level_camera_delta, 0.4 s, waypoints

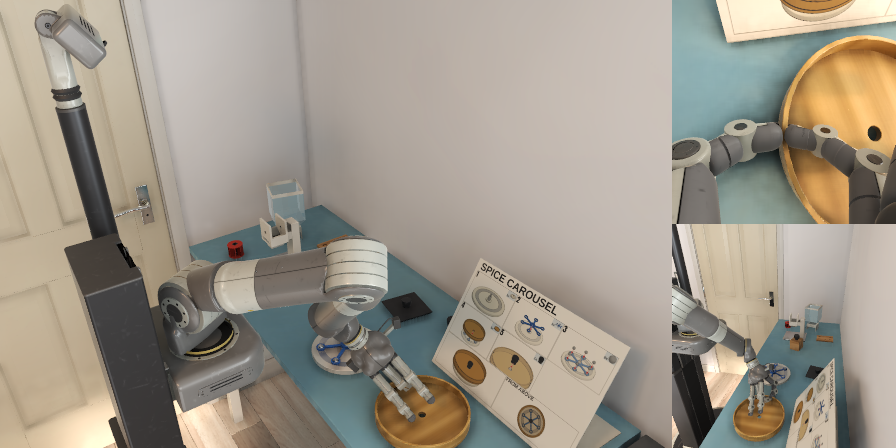R 115 1052 1122, 62 78 4, 23 -14 -96, 0, tips 0 -13 158, 30 120 161, 0 9 160, -30 122 159. Camera 1073, -3 47 88, 100 5 0

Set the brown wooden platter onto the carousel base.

R422448628497487507500t500514491i500505496m500477484r500502499
